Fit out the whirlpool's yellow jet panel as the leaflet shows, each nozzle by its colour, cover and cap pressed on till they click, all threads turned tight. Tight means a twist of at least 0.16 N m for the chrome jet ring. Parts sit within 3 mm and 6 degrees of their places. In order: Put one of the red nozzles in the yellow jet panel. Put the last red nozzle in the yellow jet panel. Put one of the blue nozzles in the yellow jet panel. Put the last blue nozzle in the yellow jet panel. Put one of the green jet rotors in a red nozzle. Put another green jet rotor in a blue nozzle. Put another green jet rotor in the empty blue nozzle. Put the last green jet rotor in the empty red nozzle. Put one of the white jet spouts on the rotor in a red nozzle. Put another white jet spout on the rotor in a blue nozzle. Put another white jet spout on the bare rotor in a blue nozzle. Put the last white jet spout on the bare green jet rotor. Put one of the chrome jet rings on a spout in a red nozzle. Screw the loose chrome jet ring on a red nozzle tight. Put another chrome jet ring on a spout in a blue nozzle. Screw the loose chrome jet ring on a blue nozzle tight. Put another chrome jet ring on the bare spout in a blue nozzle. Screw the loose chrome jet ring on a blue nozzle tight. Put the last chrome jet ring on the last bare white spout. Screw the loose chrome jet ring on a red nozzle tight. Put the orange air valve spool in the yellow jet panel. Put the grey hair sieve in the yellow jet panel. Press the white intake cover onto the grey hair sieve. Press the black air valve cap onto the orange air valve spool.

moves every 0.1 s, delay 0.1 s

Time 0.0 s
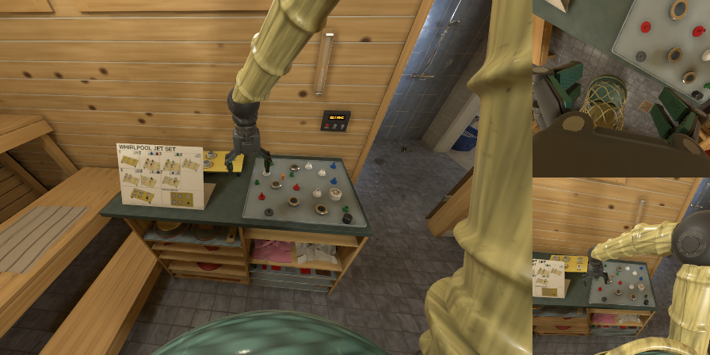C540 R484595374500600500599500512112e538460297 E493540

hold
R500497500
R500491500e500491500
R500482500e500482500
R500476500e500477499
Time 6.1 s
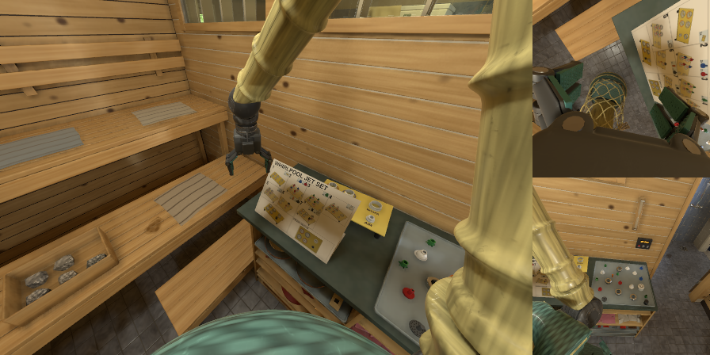C540 R485595374500600500599500512112e539460297 E493540

R500500500 B509500414
B509500414
B509500416
B509500417
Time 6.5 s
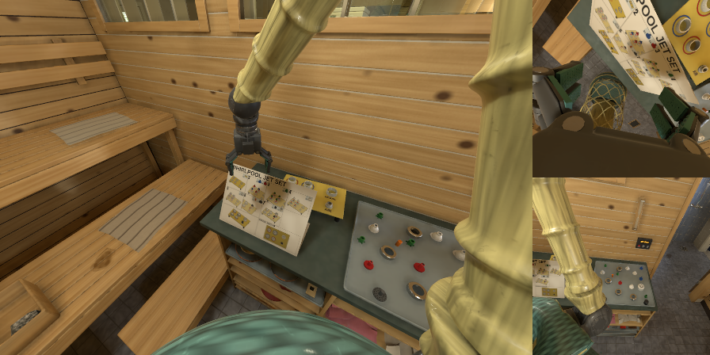C540 R485595374500600500599500512112e539460297 E493540

B508500420
B508500424
B508500429
B507500434
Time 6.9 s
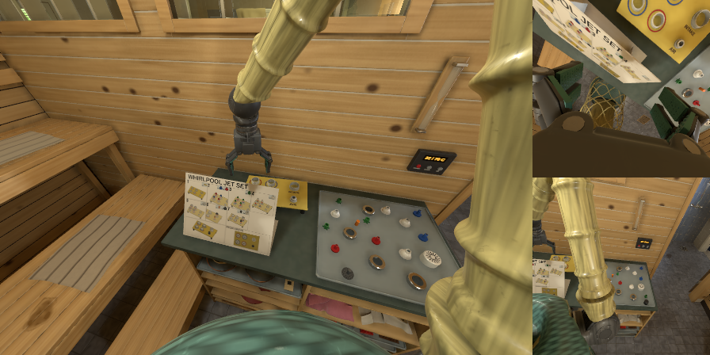C540 R485595374500600500599500512112e536460298 E493540

B507500439
B506500447
B505500454
B504500462
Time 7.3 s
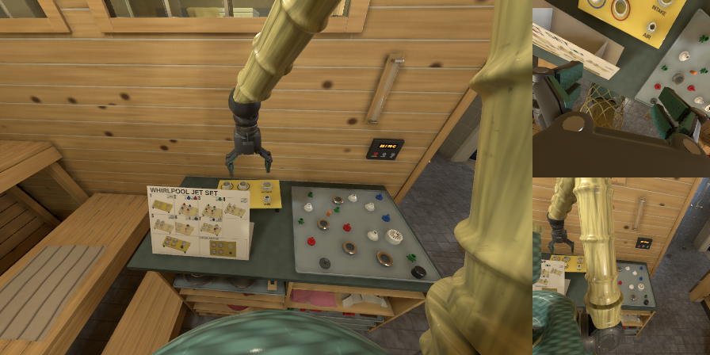C540 R485595374500600500599500512112e537460297 E493540

R498500499 B503500470
R498500500 B503500479
B502500488
R498500500
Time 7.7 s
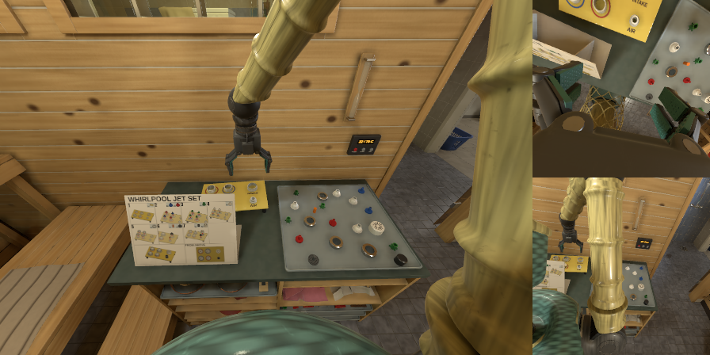C540 R484595374500600500599500512112e538460297 E493540

hold
hold
hold
hold
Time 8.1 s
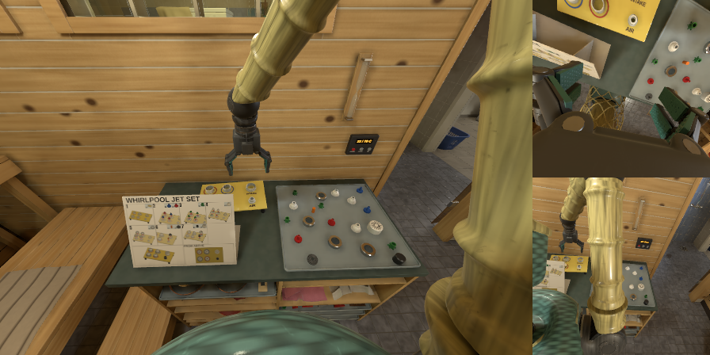C540 R484595374500600500599500512112e538460297 E493540

hold
hold
E496500
E479500
E456500
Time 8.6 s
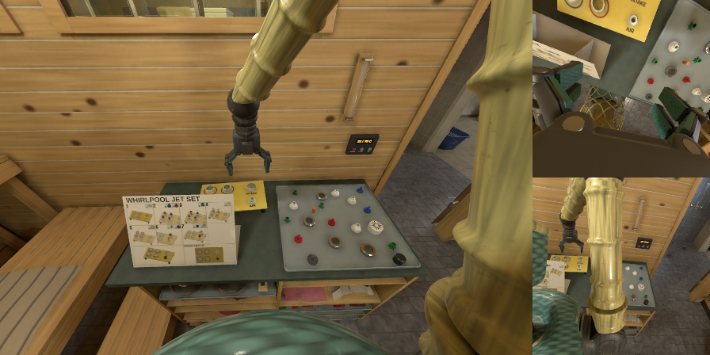C540 R483595374500600500599500513112e538460298 E492540

E441500
E447500
hold
hold
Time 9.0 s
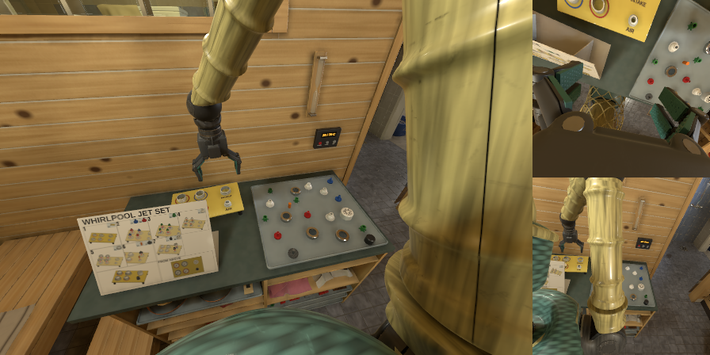C540 R452595367500600500594500534112e522460304 E480540

hold
hold
hold
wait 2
R504503500500500500460
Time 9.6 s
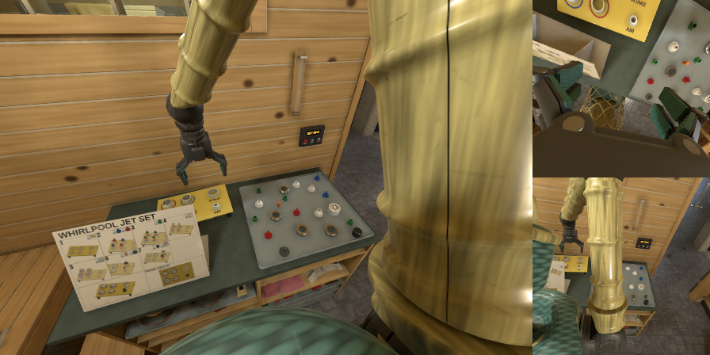C540 R448595365500600500593500537112e519460305 E478540

R510508499500500500460
R519515499500501500460
R527522500500501500460
R533528500500501500468
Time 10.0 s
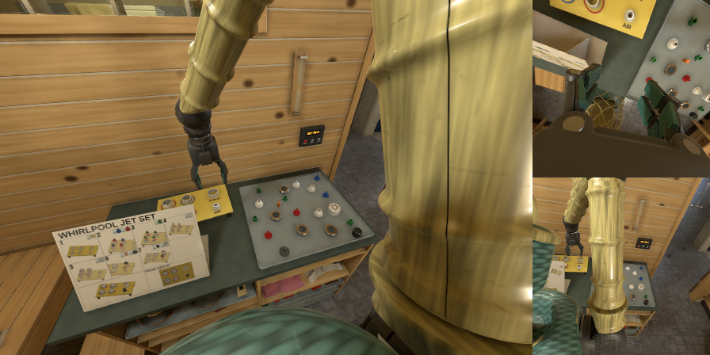C540 R455601365500600500593500536058e522460307 E478540

R537533499500502500500
R537536499500502500500
R536536499500502500500
R534538499
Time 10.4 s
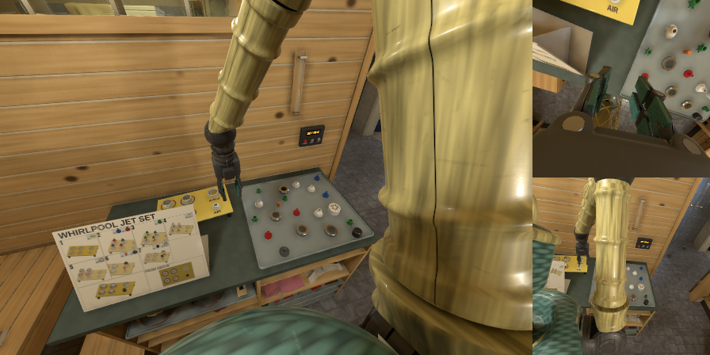C540 R471616365500600500594500534042e525463313 E478540

R533539500500501500500
R534540499500502500500
R534539499
R532540499501502499500
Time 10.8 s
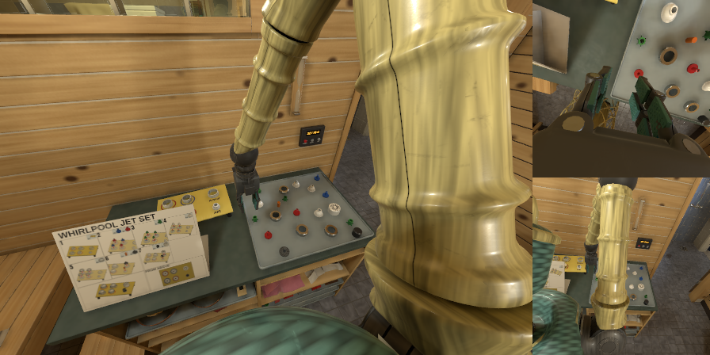C540 R486633365499600499595501532042e525469323 E478540

R530541499
R526542500501502500500
R523543500
R518541500500501500500
